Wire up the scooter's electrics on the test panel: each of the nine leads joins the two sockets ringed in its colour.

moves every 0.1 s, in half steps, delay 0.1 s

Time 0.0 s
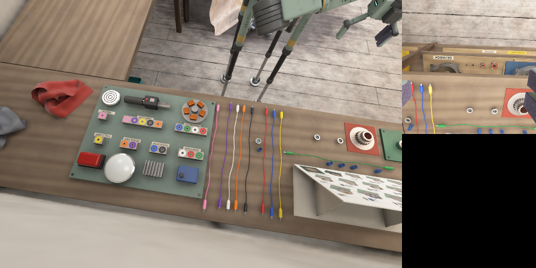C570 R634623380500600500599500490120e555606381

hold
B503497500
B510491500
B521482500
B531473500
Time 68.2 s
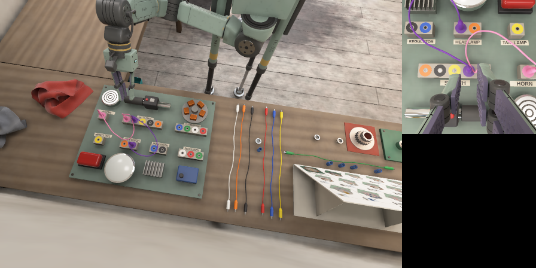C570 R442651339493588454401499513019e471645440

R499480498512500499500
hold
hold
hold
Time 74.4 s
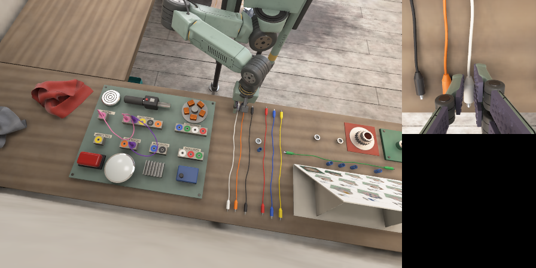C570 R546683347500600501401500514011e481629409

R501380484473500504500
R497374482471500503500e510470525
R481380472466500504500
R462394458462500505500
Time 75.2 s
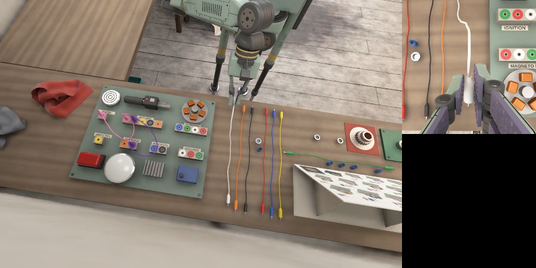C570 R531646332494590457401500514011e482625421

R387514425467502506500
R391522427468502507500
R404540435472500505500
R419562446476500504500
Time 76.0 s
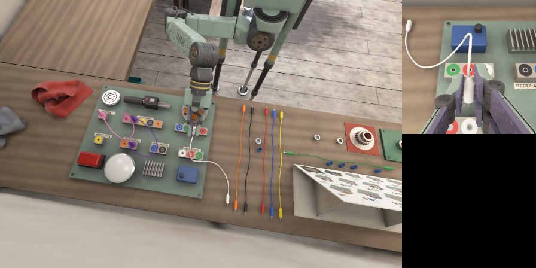C570 R500665311490572432401500514011e478656430

R501574502
R502552503
R502530506
R501512509
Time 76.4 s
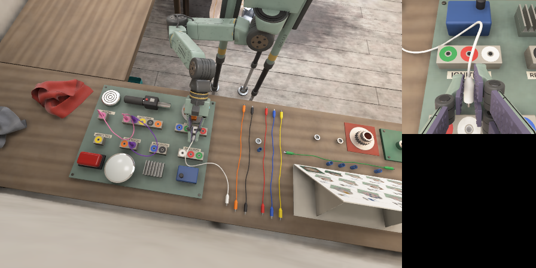C570 R500679311491572431401500514011e479667434

R501498512
R501492516
R503490518
R504492519
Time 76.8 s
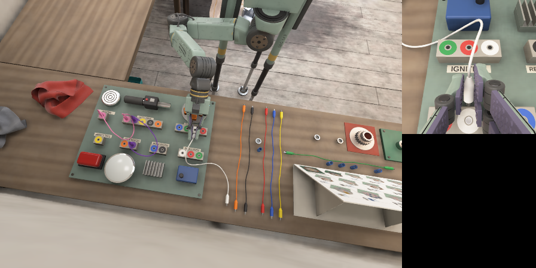C570 R500679314490572431401500514011e480668436

R503494518
R503496515
R501498509
hold
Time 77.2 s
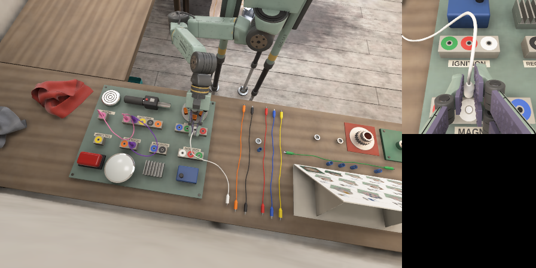C570 R501678317490571431401500514011e481668439

hold
hold
hold
hold
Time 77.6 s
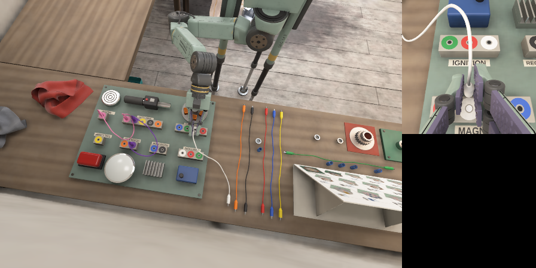C570 R501678317490571431401500514011e481668439

hold
R499490503498500501494
R502482506496500501494
R504482519497500499494
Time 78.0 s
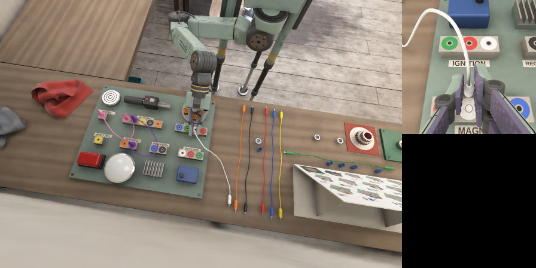C570 R501676317490571430401500514011e481668439

R503490529500500500500
R502500523
R500506510
R498512501
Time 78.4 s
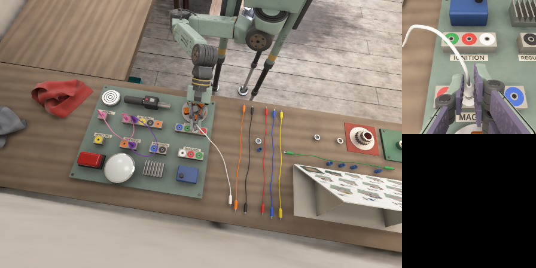C570 R501675322490570430401500514011e482668444

R500516500
R502518499
R502516499
R502514499
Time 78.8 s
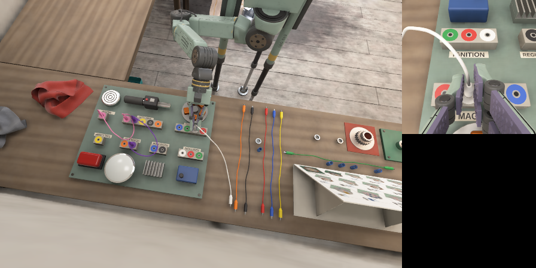C570 R501677322490570429401500514011e482670444

hold
hold
hold
hold
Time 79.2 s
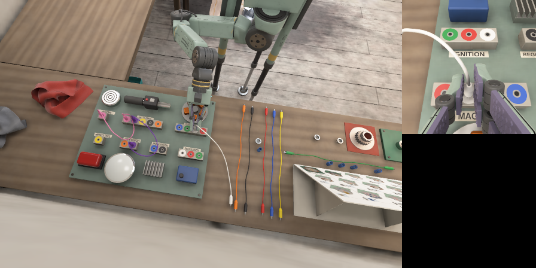C570 R501678322490570429401500514011e483670445

hold
R501514497504500499500
R499518496507498500500
R499524496507484500500
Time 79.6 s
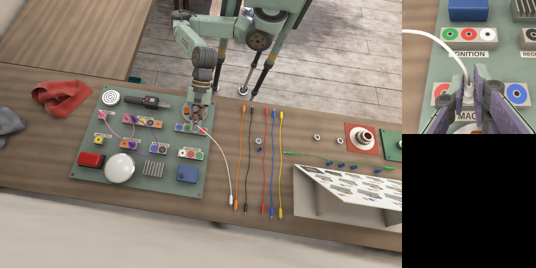C570 R501678322490570429401499514011e483670445

R501524497503476501500
R499524498502494499500
R501524497504520499500
R501524497506534498500
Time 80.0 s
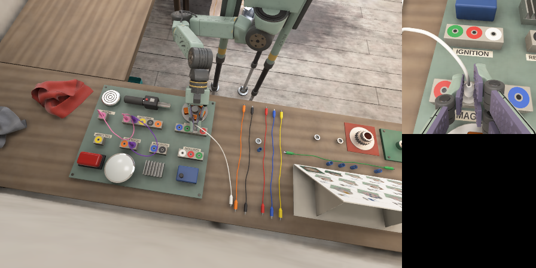C570 R501679322494570429400499507011e483672446

R501522497506534498500
R501520497505508497500
R499516498503484498500
R499506498503480498500
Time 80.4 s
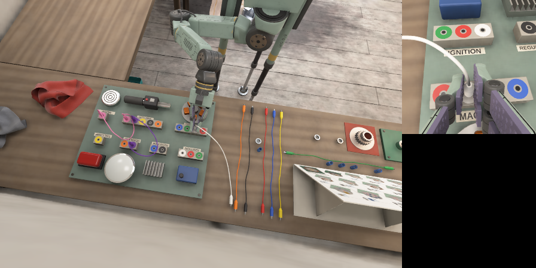C570 R501679322485571431402499521010e482669443

R500496500
R500494500
hold
hold
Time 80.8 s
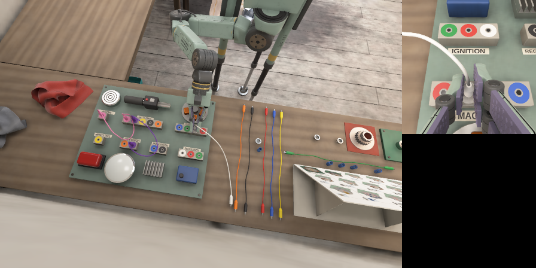C570 R501679322490572431401499514010e482669444

R501498502498500501510
R501500502498500501509
hold
R499500503
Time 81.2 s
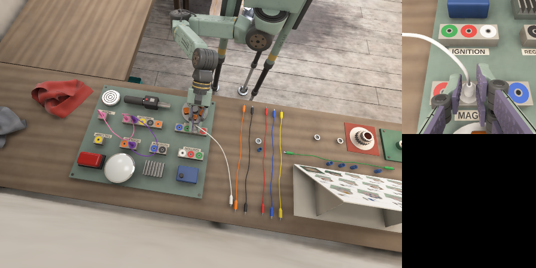C570 R501679322489571431401499514019e482669444

R501486516
R506466533502498499500
R505442543507496500500
R504424541515494504500
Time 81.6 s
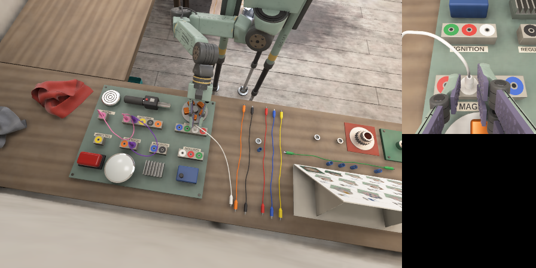C570 R502675326490572431401499513019e483668446

R503410525529488507500
R503402505543478509504
R509406482545466515500
R517416464541452520500
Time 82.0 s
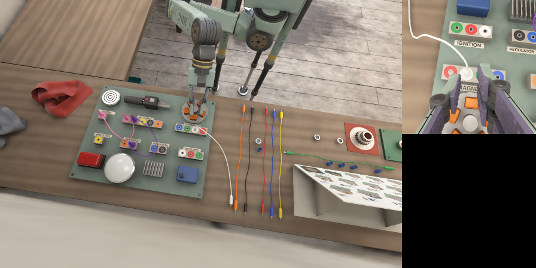C570 R503656330492585448400492501020e480647441

R526444446530440526500
R533466431520430530500
R538488425512426531500
R537498423507424532500
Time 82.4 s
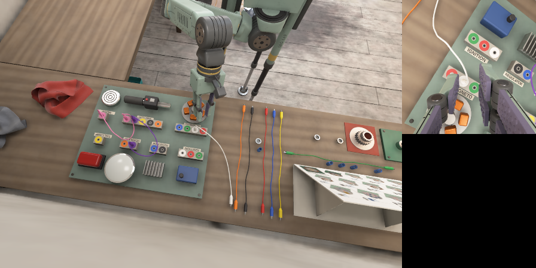C570 R508646319495593463413478456023e481629419

R537500421504422531500
R539500419504420531500
R540500421504422531500
R539500422504422531500
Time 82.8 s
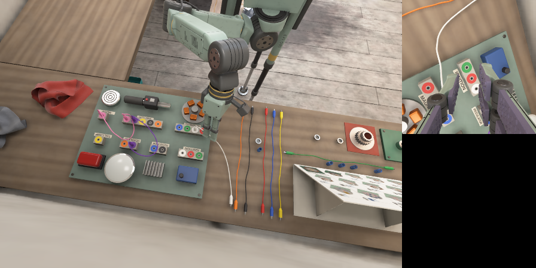C570 R516645302495593465456466417023e483627400

R537500421504422531500
R539500422503422529500
R540502421503422529500
R539500422503422529500
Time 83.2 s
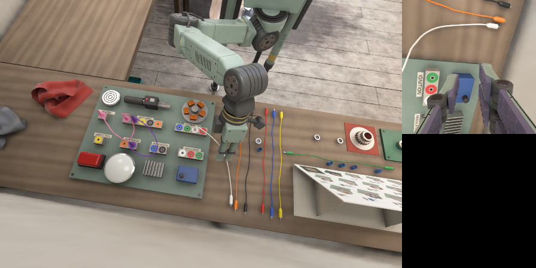C570 R524645286494594466514467407023e489625383

R537502421503422529500
R537504423505422528500
R535514427508424526500
R532528434510426525500
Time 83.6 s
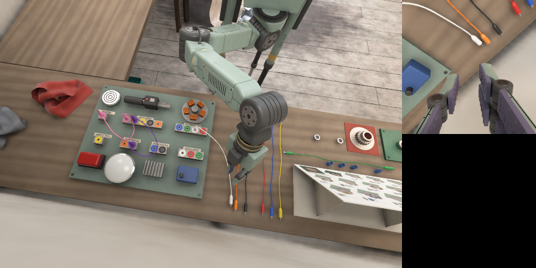C570 R532646270494594467567479429023e499624368

R526554446515430521500
R518576459520438515500
R509596474523450508500
R502602489524462503500
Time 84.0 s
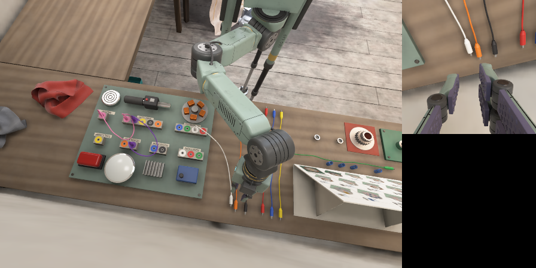C570 R537658260496597477594496466023e509627355

R498600497523470501500
R499590498522474500500
R501574497516478499500
R501552497512484499500
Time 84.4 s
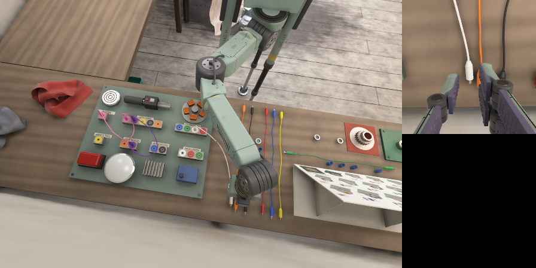C570 R537678259499600493599500487023e512636349

R500526500507492500500
hold
R500500500
hold
hold
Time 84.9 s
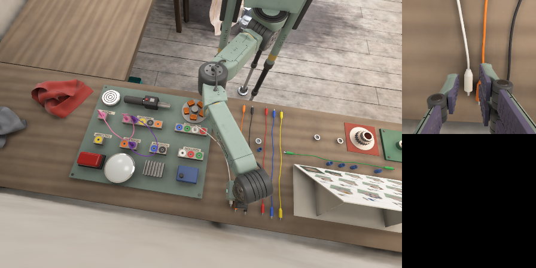C570 R537683258500600497600500492023e515639346

hold
R505514514
R507530524
R503536515
R499528496
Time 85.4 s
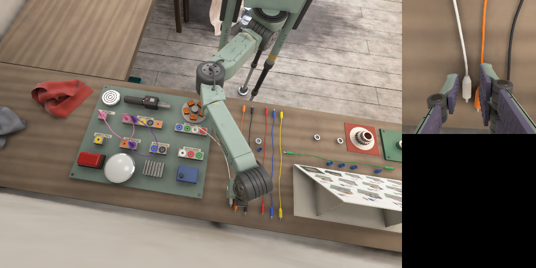C570 R537686261500600497600500492023e512641348

R500518483
R501512480
R498506487
hold
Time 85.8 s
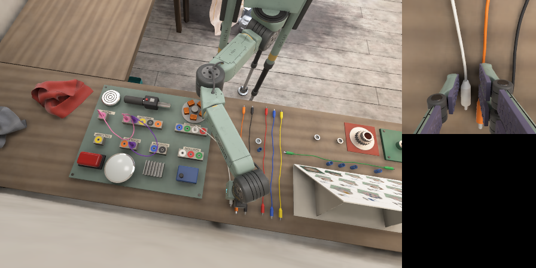C570 R537690259500600497600500492023e513643347

hold
R499506498498502501486
hold
hold
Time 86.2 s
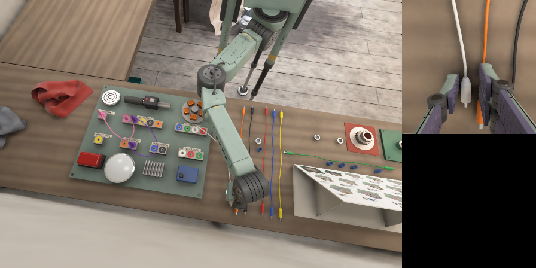C570 R537690258500600497600500492023e514643346

hold
R497504499
R497504499501500502497
hold
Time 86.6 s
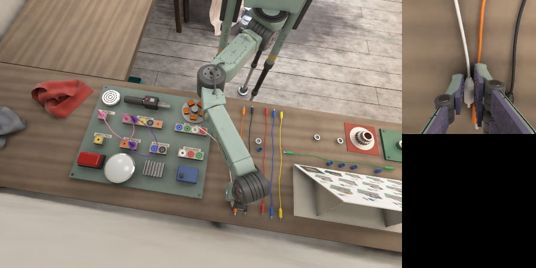C570 R538690258500600496600500491011e514643346

hold
R498504501500500500500
hold
hold
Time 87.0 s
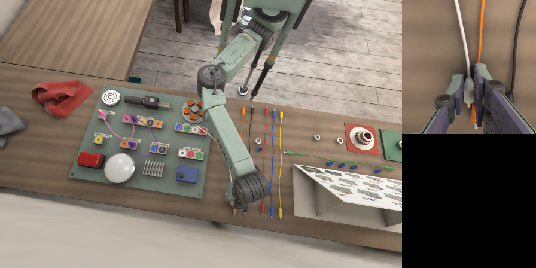C570 R537690258500600496600500491011e514643346

R498480501
R497454502498504501500
R492424506493518500500
R484410511487536499500e478464528
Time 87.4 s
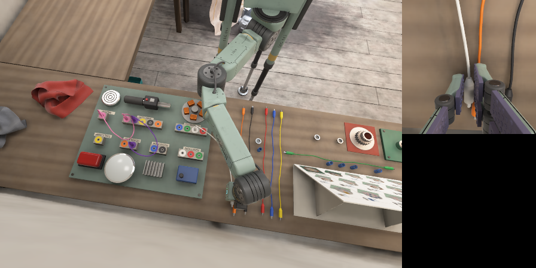C570 R537686258500600496600500490011e514641346

R475406517481554496500e462464541
R469410519475564495500e455466551
R468414520473568492500
R466416521472570488500
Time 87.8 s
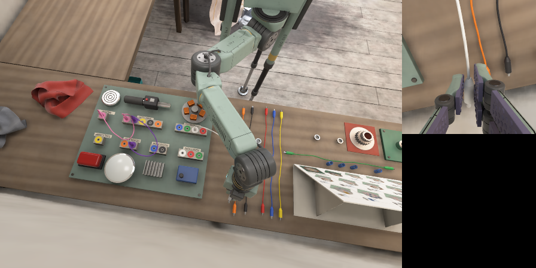C570 R533667261498599483590495458011e507633354

R464430522473570482500
R458440524474570479500
R453454527476570475500
R449464528476570473500
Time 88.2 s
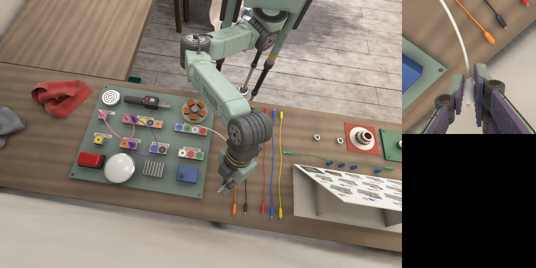C570 R525652266495594465558474423011e498628366

R446476530477570470500
R444484531477568467500
R442494533478566464500
R439498535477568463500
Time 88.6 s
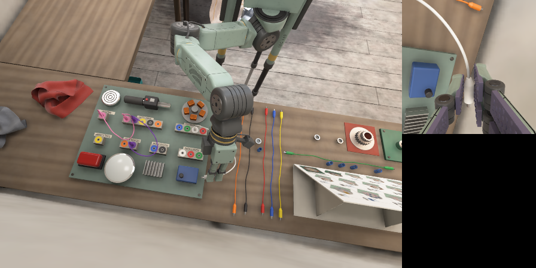C570 R514646272494588452508453412011e490629379

R439500535477566460500e463542567
R439502535476564458500
R441508534478562457500
R446514530479560456500
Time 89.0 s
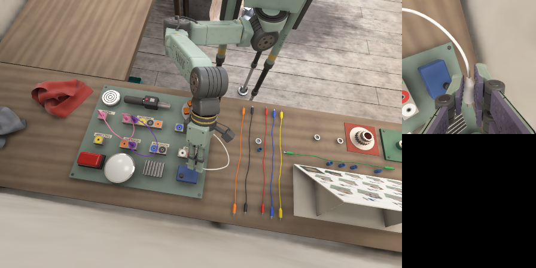C570 R502646279492580441455444430011e482636393

R454522525481554455500
R459532521483554454500
R468544517486550456500
R477558513489550456500
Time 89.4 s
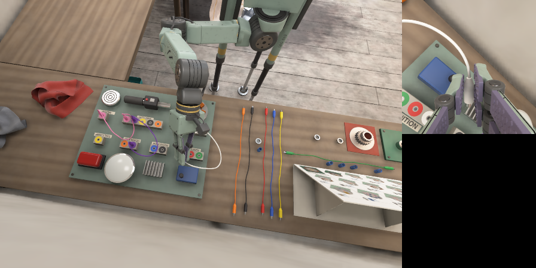C570 R492650285491574433417457464011e478646404

R487570506490546458500
R495582503493546459500
R500582500494540463500
R501580502494534467500
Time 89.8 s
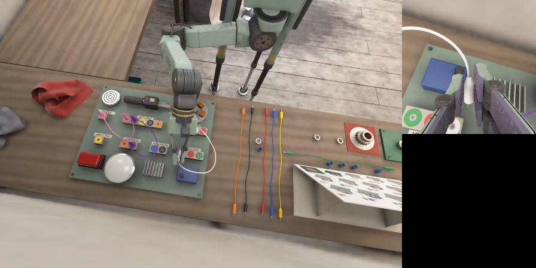C570 R488664287490572431401484497011e478659409

R501568502498520480500
R499550503
R501528504502502499500
R501510509
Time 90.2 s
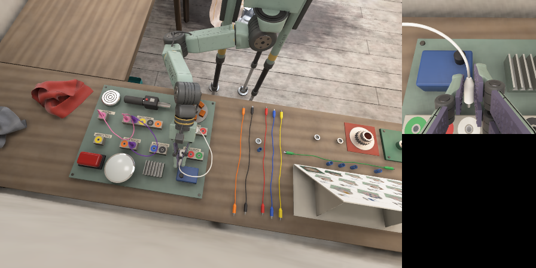C570 R489678287490572431401500514011e479669411

R502496513500500500500
R503492518
R502490520
R502492520
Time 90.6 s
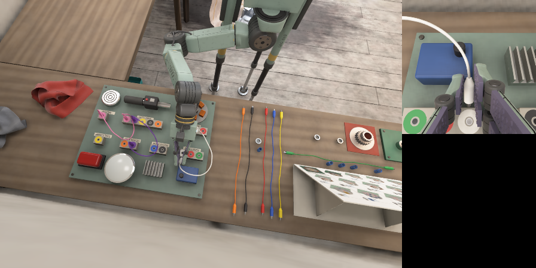C570 R489678290490572431401500514011e479670413

R501494516
R502496513
R501498509
hold
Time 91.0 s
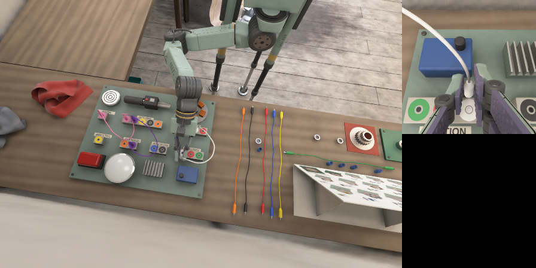C570 R489677293490572431401500514011e479670416

hold
hold
hold
hold
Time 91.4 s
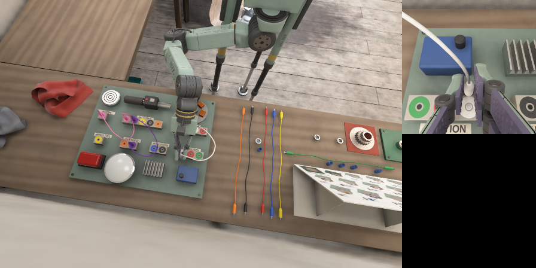C570 R489677293490572431401500514011e478670416

hold
R499492503496500501494e502510503
R500484507491500501494
R502484520493500500494
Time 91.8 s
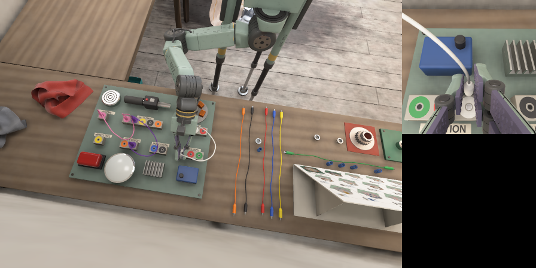C570 R489676294490571431401500514011e479671417

R504490531
R503498525
R502506511
R501514502
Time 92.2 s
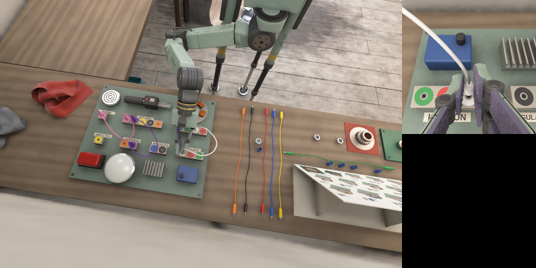C570 R490674298490569428401500514011e479673421

R502518499
R499516498
R499518498
R499518498
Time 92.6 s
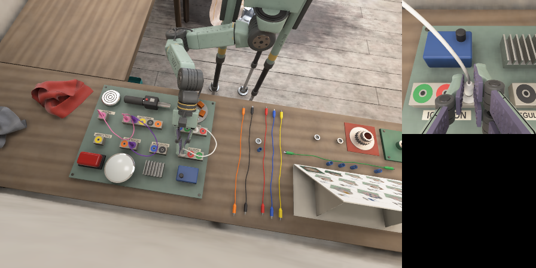C570 R490676299490568428401500514011e479674422

R501516497
hold
hold
R501516497501500502500
R501520497499498503500
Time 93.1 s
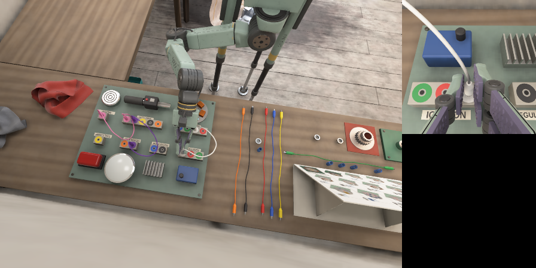C570 R490676299490568427401500514011e480675423

R499526498501484502500
R498534497502476499500
R498534497503494498500
R501526497504520499500
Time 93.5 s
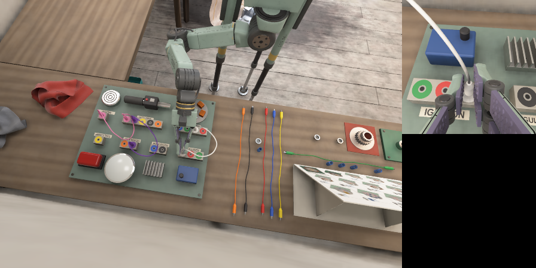C570 R490678299496566425400499505011e481678425

R502524496507536500500
R502524496508534497500
R501522497506510498500
R499520498505484497500
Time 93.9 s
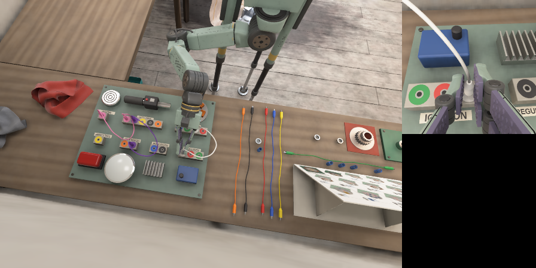C570 R490678299482566427403498523011e480676422

R499510498505480497500
R499500498
R500496500
hold
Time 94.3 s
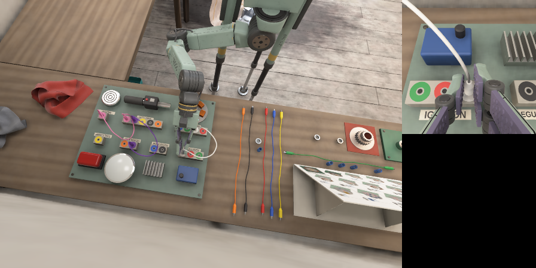C570 R490678299489567427401500515011e480676423

hold
hold
R500498500498498501510
R500500500498500501508
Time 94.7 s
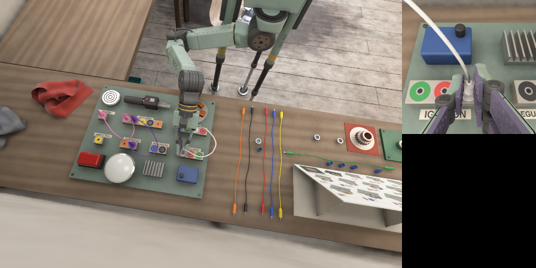C570 R490678299489568427401499515011e480675423

R500502500500500500500
R499502503
R503486518
R504468534
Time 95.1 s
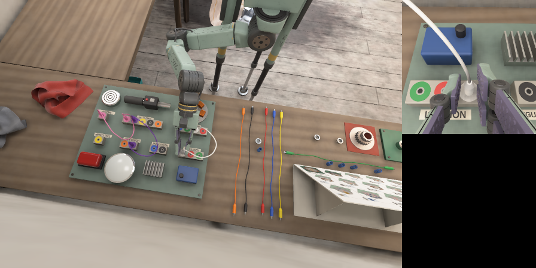C570 R490678299489568427401499514019e480676423

R506448544506500498500
R506430544513500498500
R502416528529500497500
R504404512543500495504
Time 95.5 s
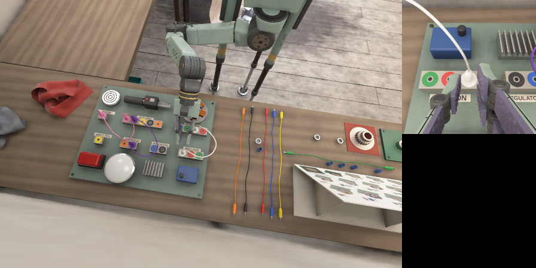C570 R491668307489570430401499514019e479669427

R517402507550500492500
R537414515549500493500
R566438535543500495500e524372457
R590468550535500495500e524398486
